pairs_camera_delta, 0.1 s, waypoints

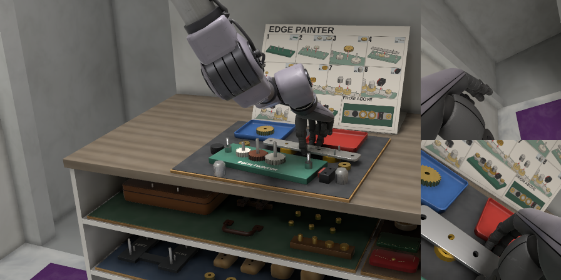R 247 17 1489, 6 93 36, 58 -33 75, 36, tips 15 21 124, 23 72 125, 5 72 125, -12 43 56, -28 39 51. L -691 -213 1708, 7 93 36, -11 36 -92, 96, tips 15 12 123, 26 -105 124, 5 -106 125, -16 -106 122, -40 -102 103. Base. Camera 599, -7 -93 -36

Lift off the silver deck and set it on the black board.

R: position x=-1 y=-3 z=-1 rotation rx=-0.1 ry=-0.1 rz=-0.3 grip=-1 thumb thumb_x=+0 thumb_y=+1 thumb_z=+0 index index_x=+0 index_y=+0 index_z=+0 middle middle_x=+0 middle_y=+0 middle_z=+0 ring ring_x=+0 ring_y=-1 ring_z=+1 little little_x=+0 little_y=+0 little_z=+0 | L: position x=+0 y=+0 z=+0 | base forward=+0 left=+0 turn_left=+0.0
